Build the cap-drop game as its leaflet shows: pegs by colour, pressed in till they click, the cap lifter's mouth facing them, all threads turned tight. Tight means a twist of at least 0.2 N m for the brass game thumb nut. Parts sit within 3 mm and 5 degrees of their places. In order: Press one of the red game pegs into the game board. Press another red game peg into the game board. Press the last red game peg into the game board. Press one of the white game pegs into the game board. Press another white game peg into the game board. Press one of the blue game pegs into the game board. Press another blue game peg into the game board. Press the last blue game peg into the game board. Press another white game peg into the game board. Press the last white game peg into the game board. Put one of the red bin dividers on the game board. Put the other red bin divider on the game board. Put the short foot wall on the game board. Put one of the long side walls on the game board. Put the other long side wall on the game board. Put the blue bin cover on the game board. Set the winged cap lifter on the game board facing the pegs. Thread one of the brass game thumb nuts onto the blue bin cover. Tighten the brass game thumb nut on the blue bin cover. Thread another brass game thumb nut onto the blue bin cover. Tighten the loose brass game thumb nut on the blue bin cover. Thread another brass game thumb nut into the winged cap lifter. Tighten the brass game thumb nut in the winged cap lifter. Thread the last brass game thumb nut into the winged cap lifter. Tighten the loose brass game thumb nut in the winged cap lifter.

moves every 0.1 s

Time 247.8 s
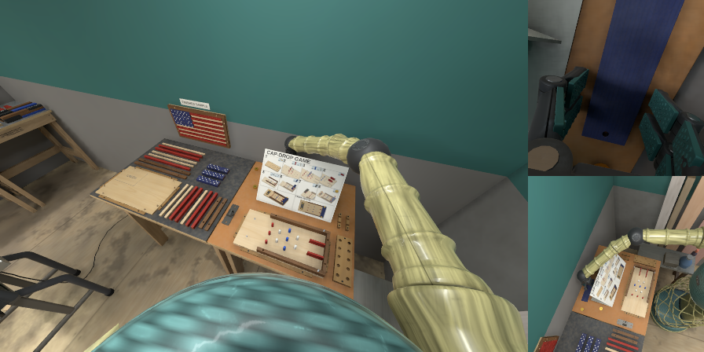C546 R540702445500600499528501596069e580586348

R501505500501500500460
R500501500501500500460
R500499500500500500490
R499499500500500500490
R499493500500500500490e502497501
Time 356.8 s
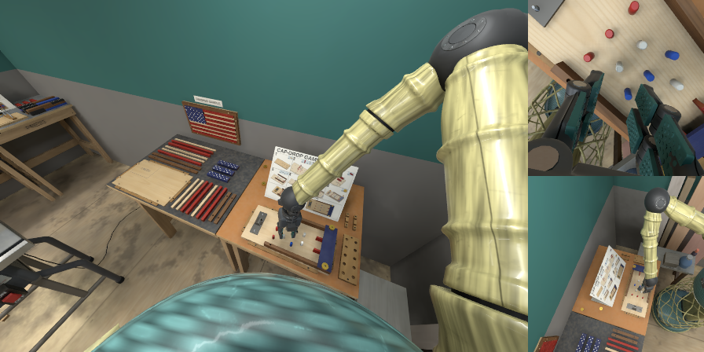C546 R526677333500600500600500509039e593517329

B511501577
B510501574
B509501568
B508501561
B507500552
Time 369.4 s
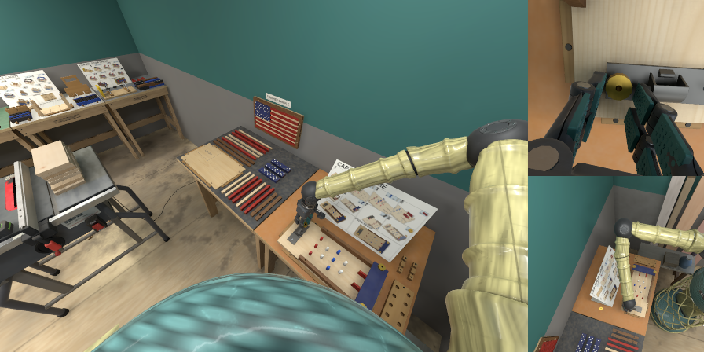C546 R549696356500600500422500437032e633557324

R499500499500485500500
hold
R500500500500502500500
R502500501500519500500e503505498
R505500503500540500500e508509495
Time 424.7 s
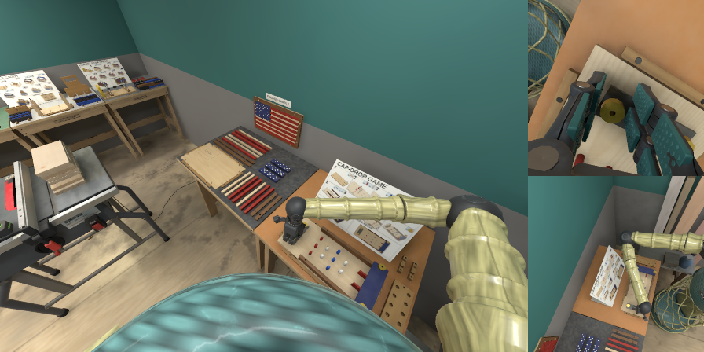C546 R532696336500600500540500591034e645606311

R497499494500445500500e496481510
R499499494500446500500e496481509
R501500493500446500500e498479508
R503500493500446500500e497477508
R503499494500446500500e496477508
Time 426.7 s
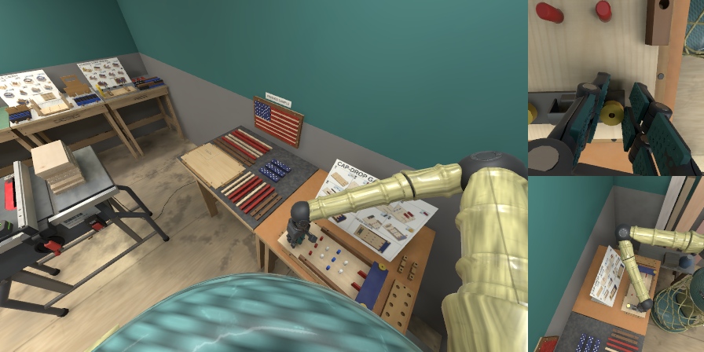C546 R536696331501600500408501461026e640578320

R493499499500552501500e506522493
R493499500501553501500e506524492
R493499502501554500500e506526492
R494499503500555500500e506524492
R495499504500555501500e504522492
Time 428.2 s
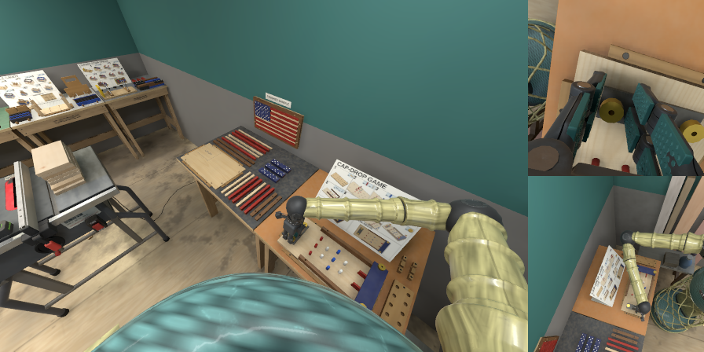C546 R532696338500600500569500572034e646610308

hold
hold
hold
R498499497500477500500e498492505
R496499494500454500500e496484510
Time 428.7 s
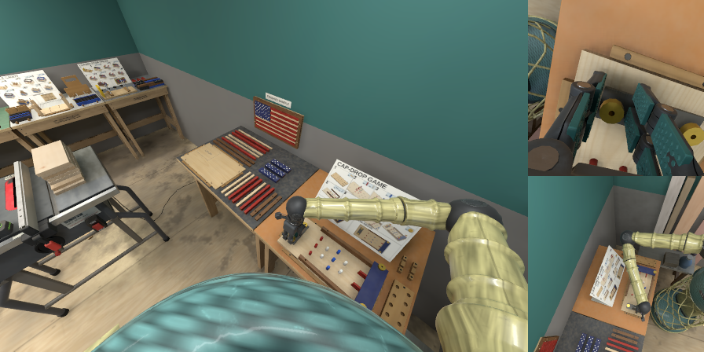C546 R532696337500600500559500580034e645608309

R496499494500446500500e494481512
R498500494500445500500e495480511
R500500493500446500500e497480509
R501499493500446500500e496479509
R502499494500446500500e497478508
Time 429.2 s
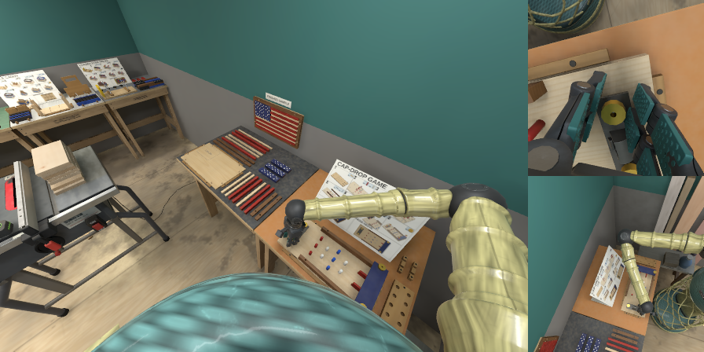C546 R531696334500600500463500593034e643598315

R503499495500446500500e497479507
R504500495500446500500e497478507
R505500496500445500500e496477507
R506499497500445500500e496477506
R506499499500447500500e495477506
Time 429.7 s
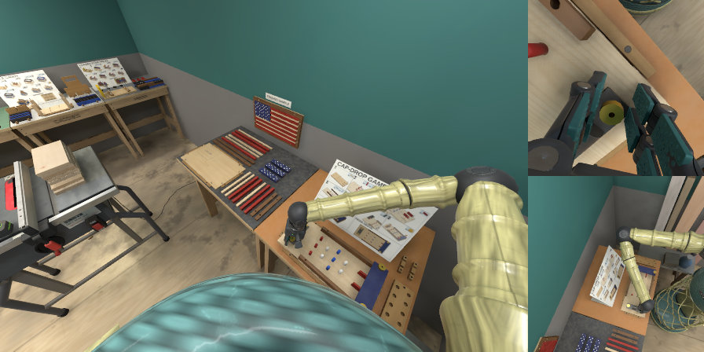C546 R534696331500600500401500517034e641586318

R506499500500448500500e496475506
R506499501500448500500e494477506
R505500502499448500500e492476508
R504499503499458500467e492481506
R502499502500478500500
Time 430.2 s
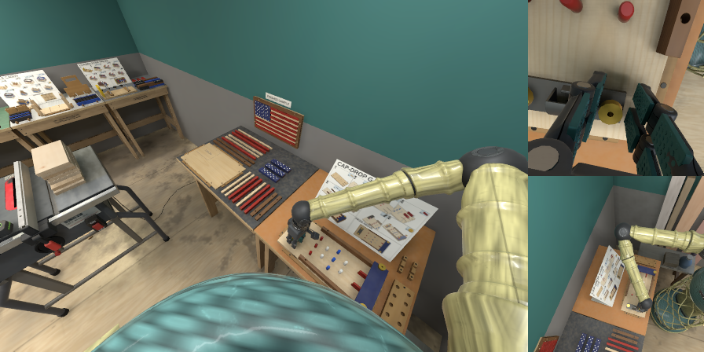C546 R537696332500600500427500432033e638573322

hold
hold
R498500499500510500500
R496500497500530500500
R494500497500546500500e506523494
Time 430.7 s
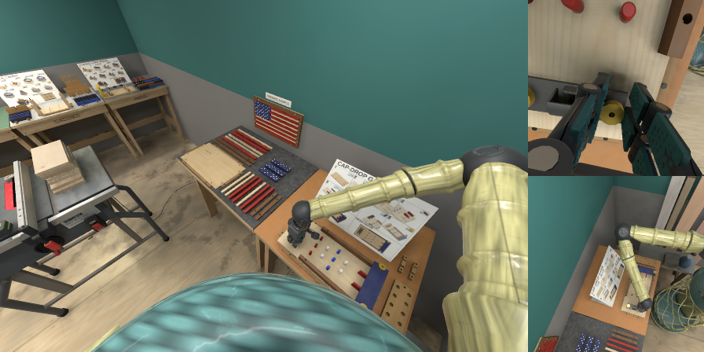C546 R537696332500600500423500436025e638574321

R493500498499552500500e509527492
R493500499500553500500e506527493
R493500500500553500500e507526492
R493500502500554501500e505525492
R494500503500555501500e505523492
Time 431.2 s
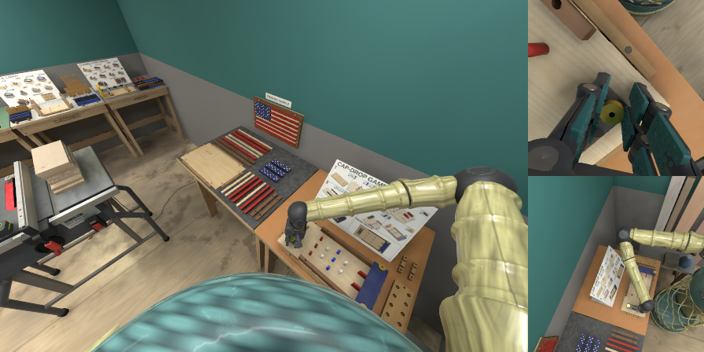C546 R533696331501600499407501536025e642588318

R494500504501556500500e505525492
R496500505501555500500e505524491
R497500506500555500500e503522492
R498500506500555500500e504521491
R500500506501555500500e505520490
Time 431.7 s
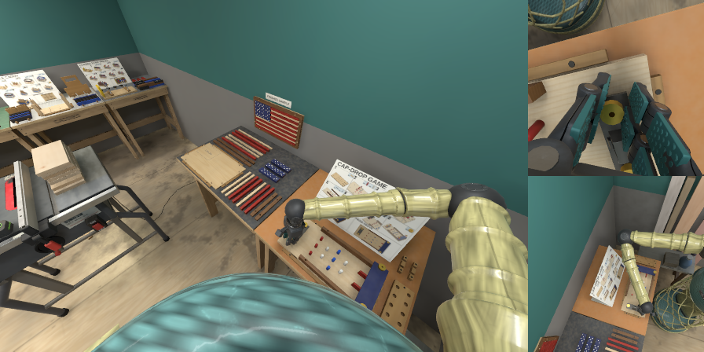C546 R531696334500600499483501598024e643600314

R502500506501555500500e505520489
R503500506500554500500e505519489
R504500505500553500510e505518489
R504500503500536500509e504513491
R503500501500514500500
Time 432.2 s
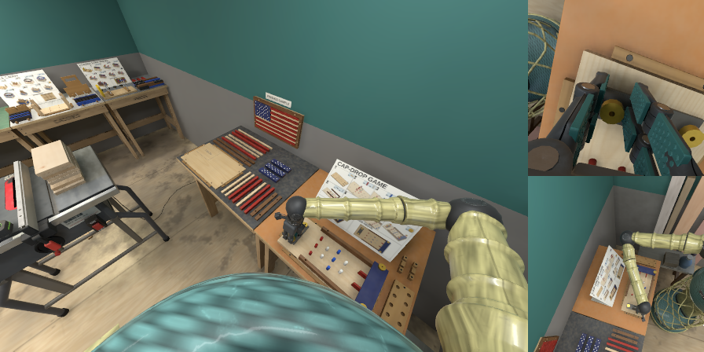C546 R532696337500600500567500574034e646609308

R500500500
R499500500500499499500
R498500498500482499500
R497500496500460500500e497487508
R496499494500448501500e497485508
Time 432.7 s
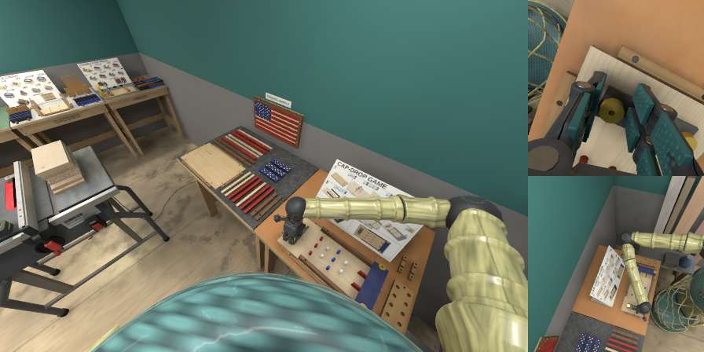C546 R532697337500600500546500589033e645607310

R497499493500445500500e496482510
R499500493500445500500e495478511
R501500494500446500500e497478509
R502499494500446500500e497478508
R503499494500446500500e497479507
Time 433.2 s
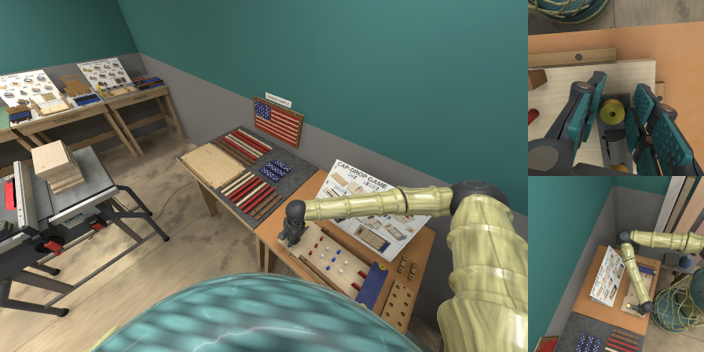C546 R532697333500600500448500586033e643596315

R504499495500446500500e497477507
R505500496500446500500e496477507
R505499498500446500500e498476506
R506499499500446500500e495478506
R506499500500447500500e495477506
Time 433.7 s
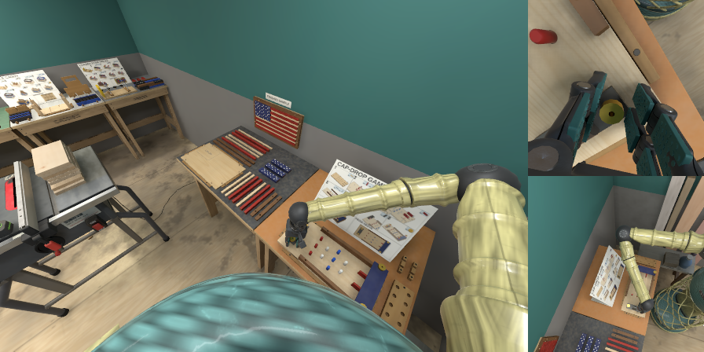C546 R535696331500600500400500501033e641583319

R506500500499448500500e495477506
R505499502500448500500e493475507
R504500503500455500500e492480507
R502499502500473499500
R501500500
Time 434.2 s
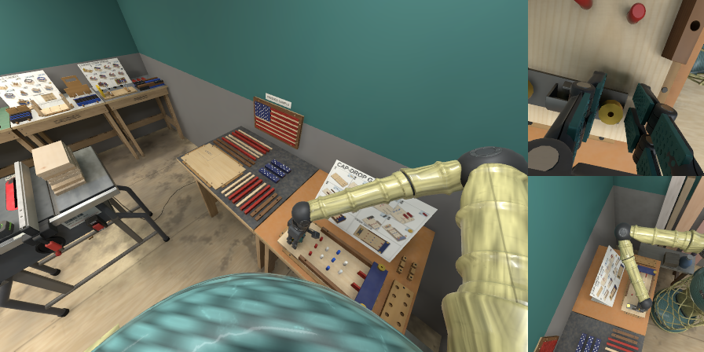C546 R537697332500600500430500428033e638574322

hold
hold
R499499500500500500467
hold
hold
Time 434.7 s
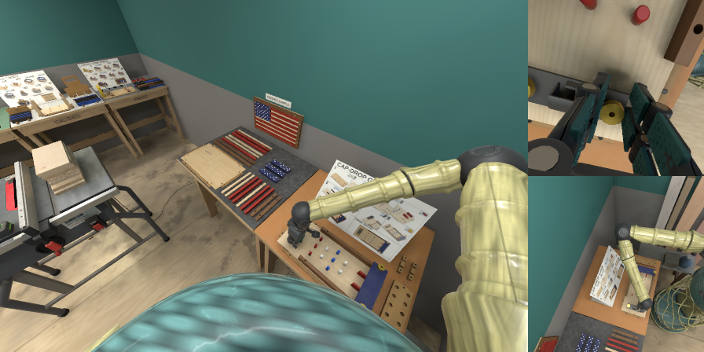C546 R537697332500600500431500428025e638573322

R500500500
R499500500500507500500
R497500498500526500500e507513495
R495500498500544500500e510523492
R494500498500551501500e507526492
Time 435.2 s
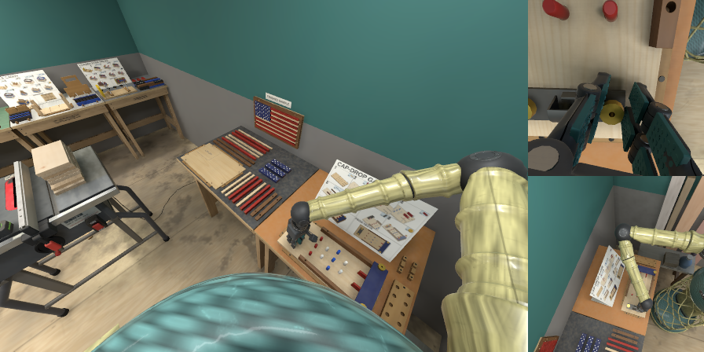C546 R536697331501600500410501456025e639578320

R493500499500552501500e507522493
R493500500500553500500e506524493
R493500501500553500500e505524493
R494500502500553500500e504524493
R494500504500555500500e504523493
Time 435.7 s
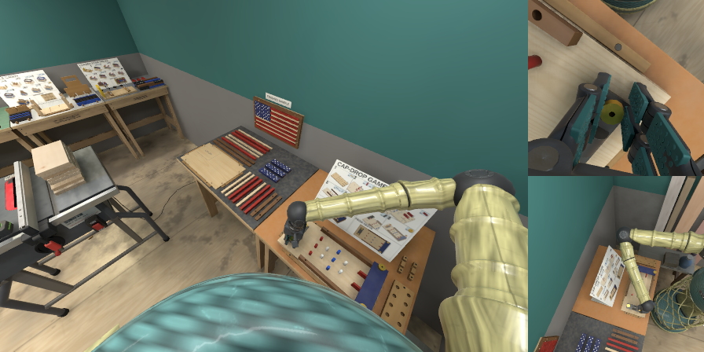C546 R533696332501600500414501551024e642590317

R495500505500555500500e504524492
R497500505501554500500e504521492
R498500506501554500500e505521491
R500500506501554500500e504519491
R501500507501555500500e504520490
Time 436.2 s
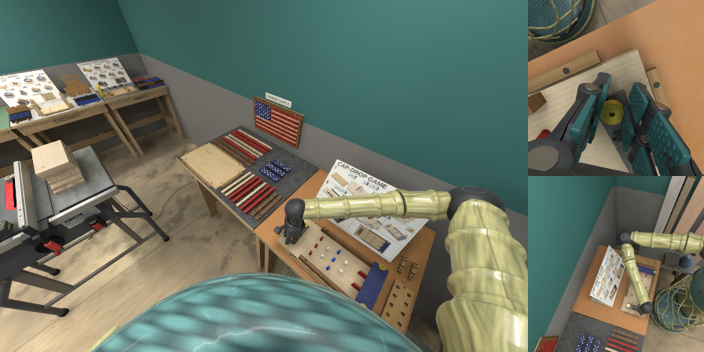C546 R531696335500600499499501600024e644602313

R503500506501555500500e505520488
R504500506501554500510e506518488
R504500504500540500509e504513491
R502500501500518500500
hold
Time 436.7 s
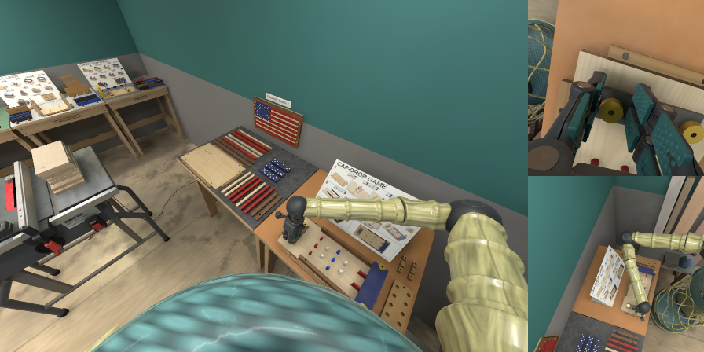C546 R532697338500600499569501572033e645610308

hold
R498500498500486500500
R497500496500464500500e496489508
R496500495500450500500e496484510
R497499494500446500500e497481510
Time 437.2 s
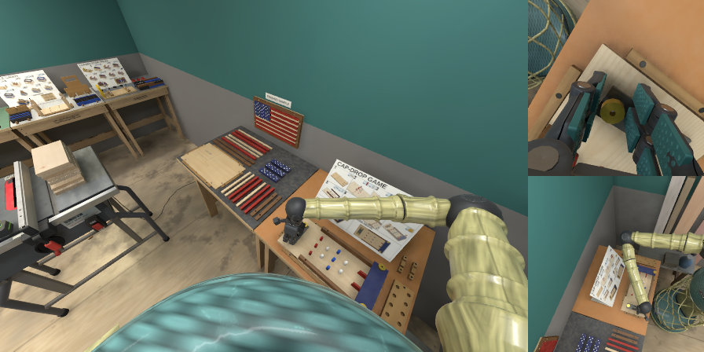C546 R531697336500600500531500595033e644606311

R498499493500446500500e495479511
R501500493500446500500e497479509
R502499494500445500500e497479508
R503499494500445500500e497480507
R503499495500445500500e497479507
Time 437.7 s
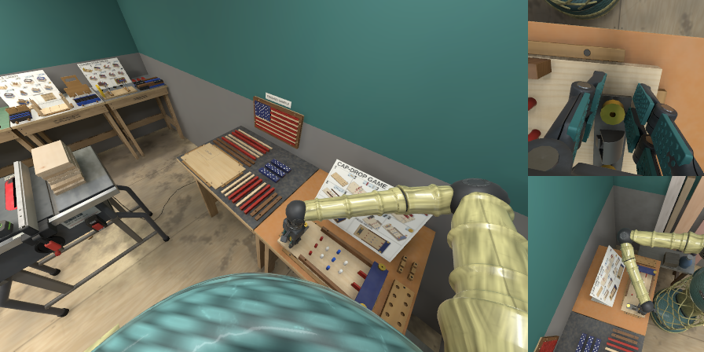C546 R532696333500600500435500576033e643594316

R504500496500446500500e497477507
R506499497500446500500e496474507
R506500498500446500500e497476506
R506500500500447500500e495478506
R506500501499448500500e493477507
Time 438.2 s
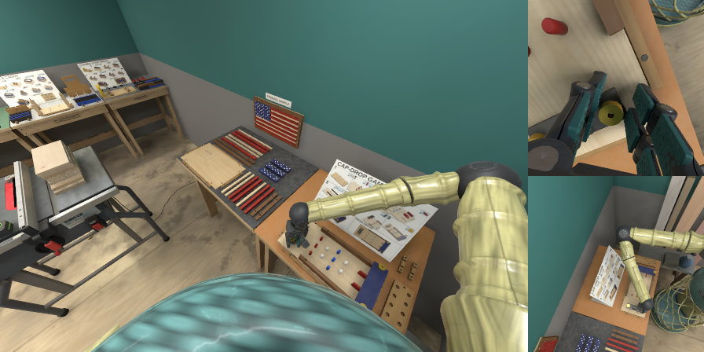C546 R535697331500600500401500486033e641582319

R506499502500448500500e492476507
R505499503500451500467e493479507
R503499502500470500500
R500499501500489500500
hold
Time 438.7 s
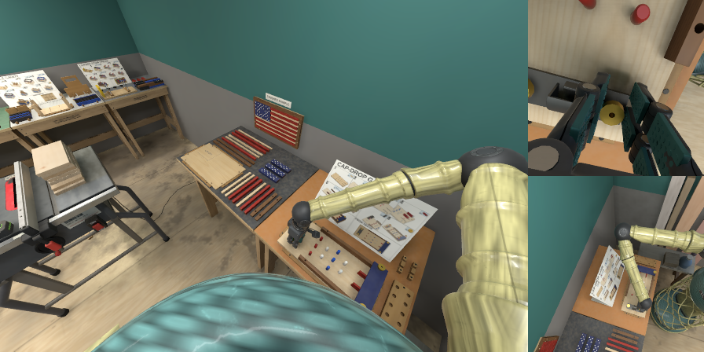C546 R537697332500600500431500428026e638574322

R499499499500504500500
R497499498500522500500e503510497
R495499497500541500500e506520494
R494499497500551500500e507524493
R493499498500552500500e505523494
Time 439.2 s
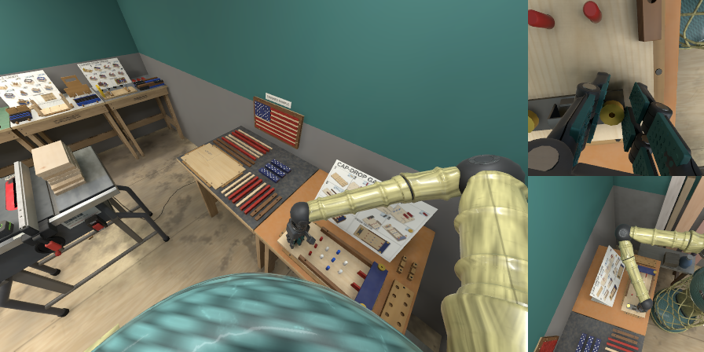C546 R536697331500600500404500471026e640580320

R493499500500552500500e506524493
R493499501500554500500e505524493
R494499502500555500500e505522493
R494499504500554500500e504522493
R495499505501555500500e504523492
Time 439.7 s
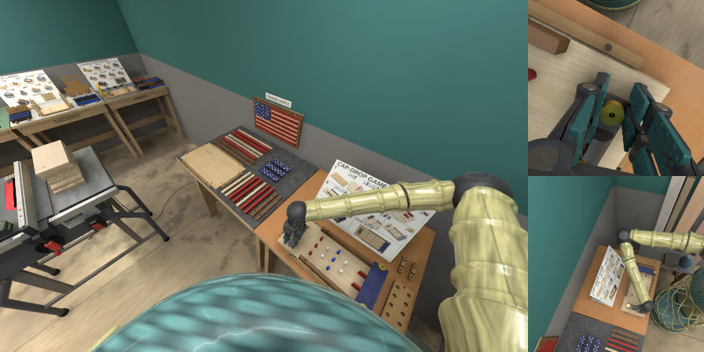C546 R532697332500600499423501564026e642592316

R496499506501555500500e504522492
R498499506501555500500e504521491
R499499507501554500500e504520491
R501499507500554500500e504520490
R503499506500554500500e505519489
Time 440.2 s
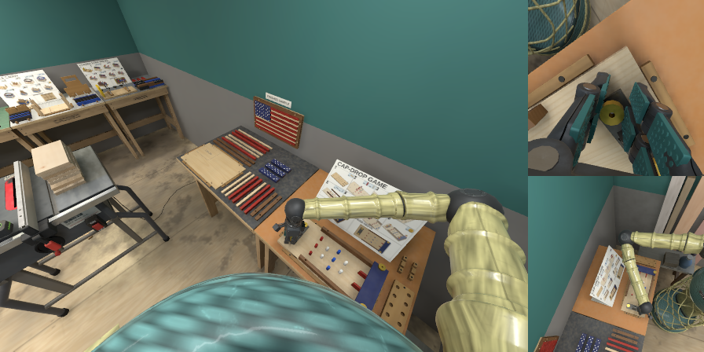C546 R531697336500600499515501599026e644604312

R504499506500554500500e505518488
R504499504500544499510e504514491
R503499502500524499508
hold
hold
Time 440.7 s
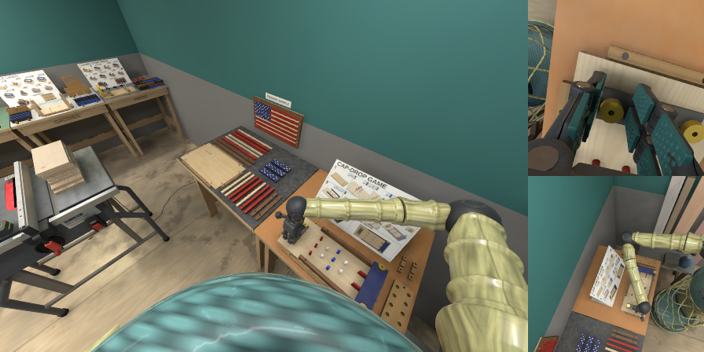C546 R532697338500600500570500572034e645610308

hold
hold
R498500497500477500500e498492505
R496500495500454500500e496484510
R496500494500446500500e496481511
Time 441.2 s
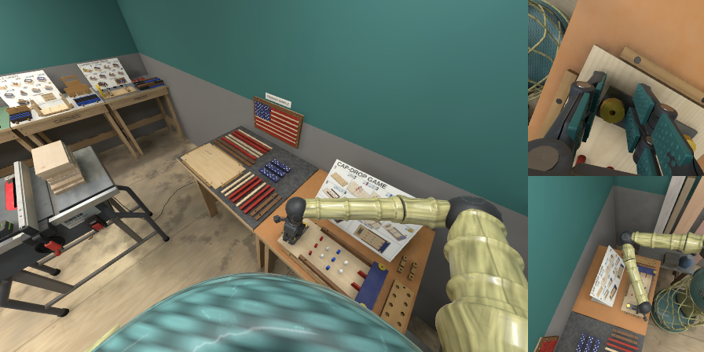C546 R532697337500600500542500591034e645607310

R497500494500446500500e496482510
R499499493500445500500e497480509
R501499493500446500500e497480508
R502499493500446500500e497478508
R503500494499445500500e497477508
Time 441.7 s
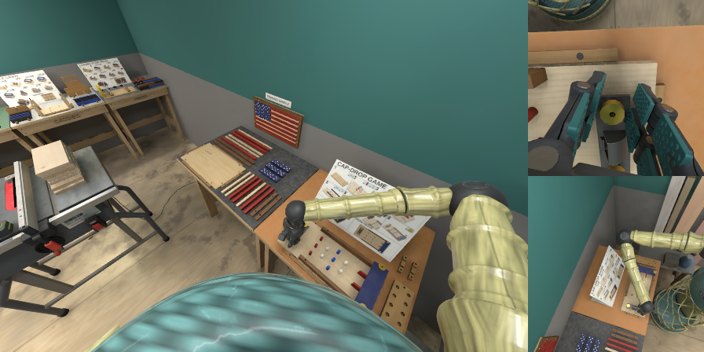C546 R532697333500600500445500584034e643596315

R505500495500445500500e497476507
R505500497500446500500e498478506
R506499498500446500500e496478506
R506499499500447500500e494476507
R506499500500447500500e493476507
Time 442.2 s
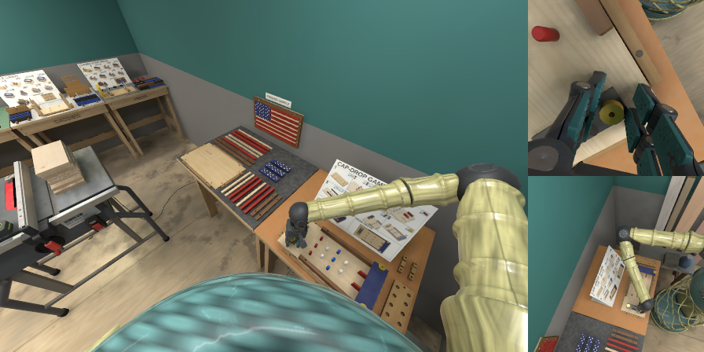C546 R535697331500600500400500497034e641583319

R506499501500448500500e492476507
R505499502500448500500e492477507
R504500502500458500466e492481506
R502500502500479499500e495491504
R500499501499494499500
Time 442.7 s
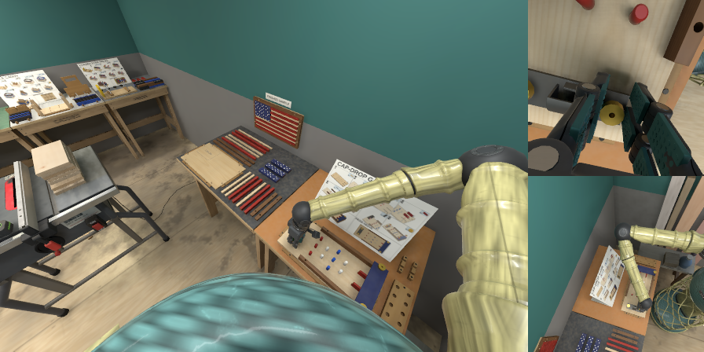C546 R538697332500600500430501428026e638573322

R499499500
R498499499500510500500
R496500498500531501500e506515494
R494500497500547500500e510524492
R493500498500552500500e508527492
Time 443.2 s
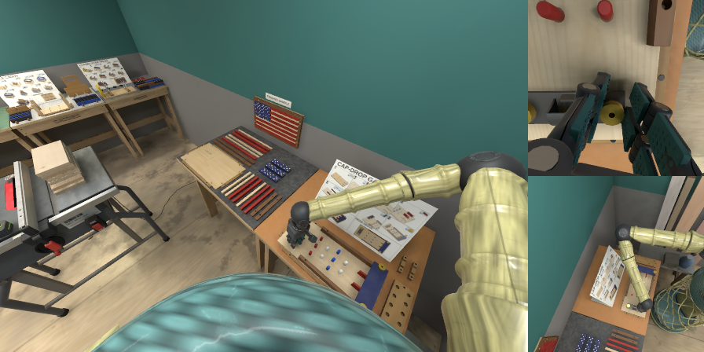C546 R536697332501600500408500460026e639578321

R493500499500552501500e507524492
R493500501501553500500e506523493
R493500502501553500500e505524493
R494500503500553500500e506524492
R495500504500554501500e504522492
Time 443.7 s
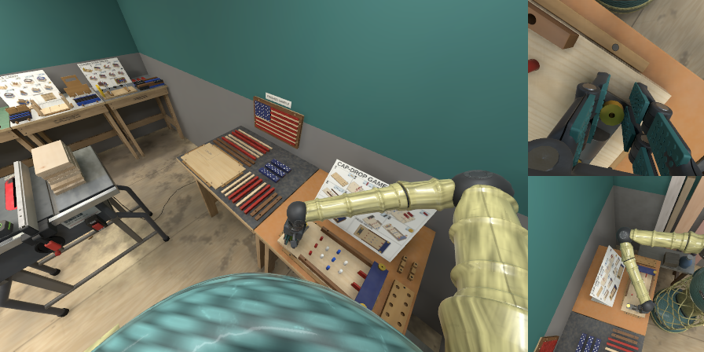C546 R533697332501600499416501555026e642591317

R496500505501555500500e504522492
R497500506501556500500e504523491
R498500506500556500500e504522491
R500500506500556500500e504521490
R501500506501556500500e505520489
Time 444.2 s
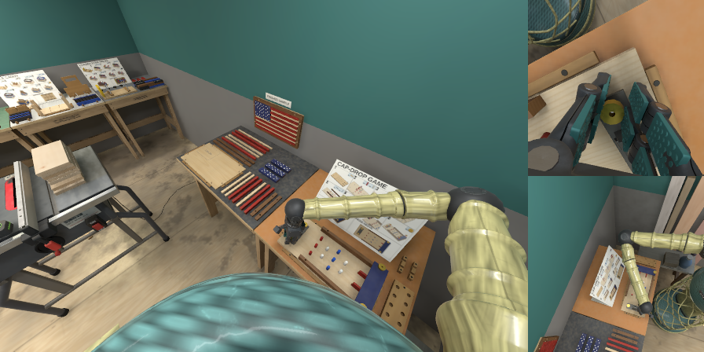C546 R531697335500600499503501600024e644603312

R502500506501551500500e504518490
R501500503500531500500e502512494
R500500502500512500500
hold
hold
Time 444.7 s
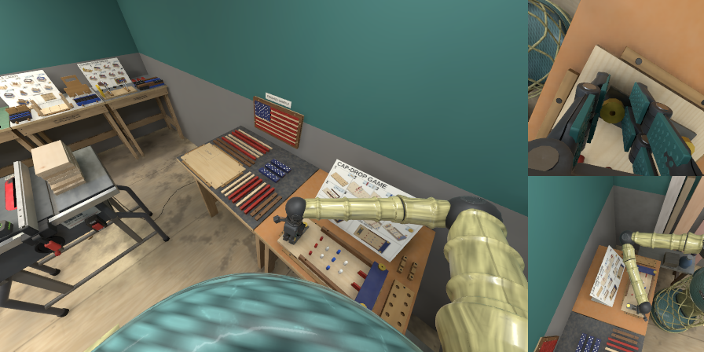C546 R532697337500600500549500587026e645608310

R501500502500514500500
R502500503500527500500e502509494
R501500502500520500500
R500500501501507500500
R500500501
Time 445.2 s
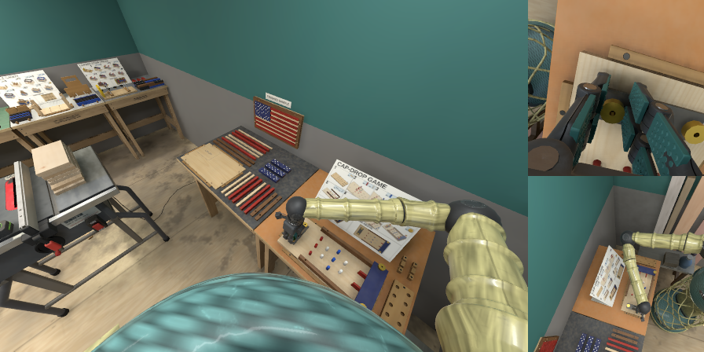C546 R532697337500600500570500571025e645610308

R500500501500500500500
hold
hold
R500500501500500500511
hold
R500500500
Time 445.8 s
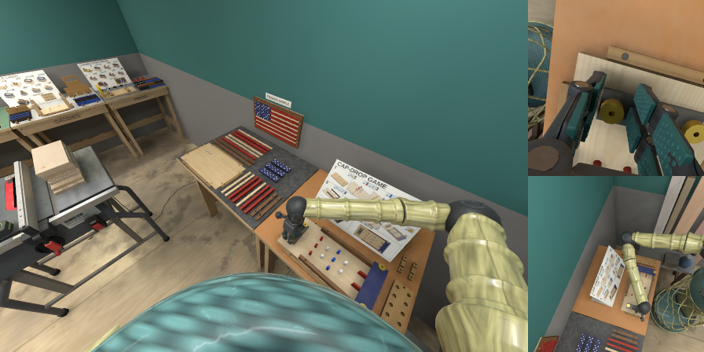C546 R532697338500600500571500571036e646610308

hold
hold
hold
R500489500
R500477500500501500540e503490501
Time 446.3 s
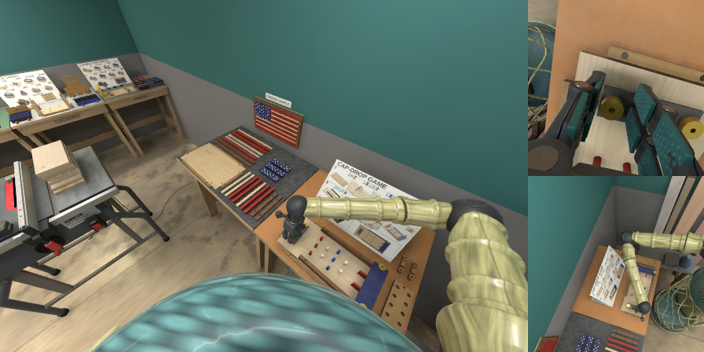C546 R532694338500600500571500571036e646609308

R500469500500508500540e503490500
R499467500500517500540e504491499
R499466500500526500540e503490500
R499467500500531500535e503494499
R499468499500533500500e502496499
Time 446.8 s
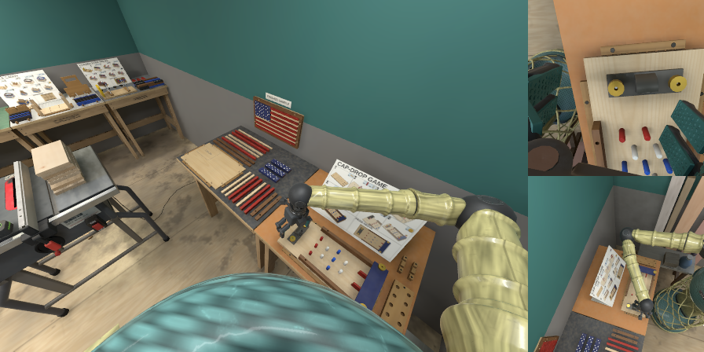C546 R532676338500600500593500536112e648604308

R500469500499532500500e502493500
R500475500499526500500e501493501
R500482500500519500500e500494501
R499490500500510499500e501498501
hold
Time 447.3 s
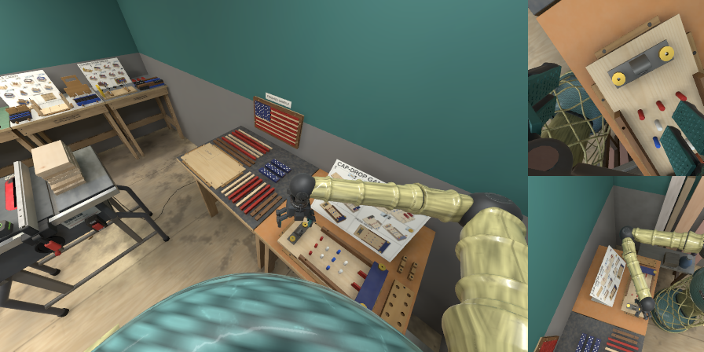C546 R532666338500600500600500500112e649601308

hold
hold
hold
R500500500500500500500
hold
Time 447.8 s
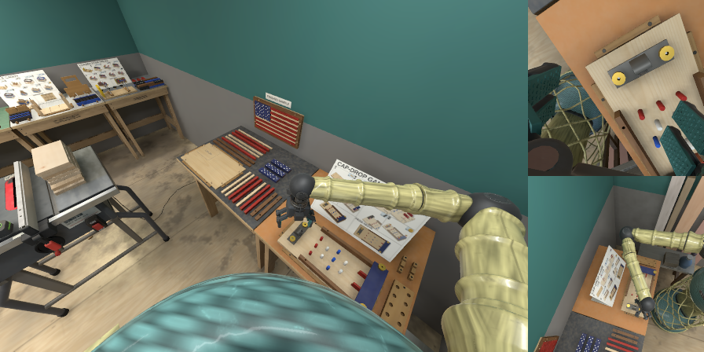C546 R532666338500600500600500501112e649601308

hold
hold
hold
hold
hold
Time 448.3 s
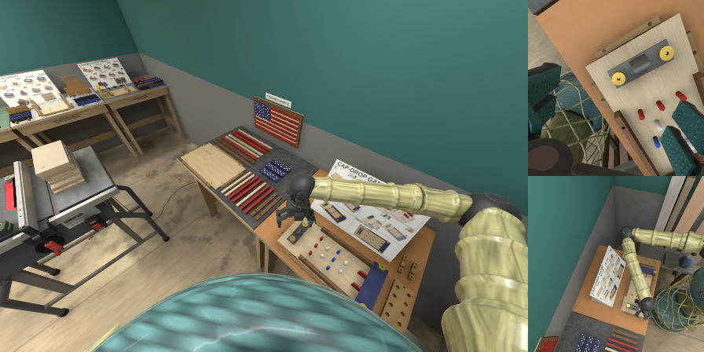C546 R532666338500600500600500501112e649601308

done
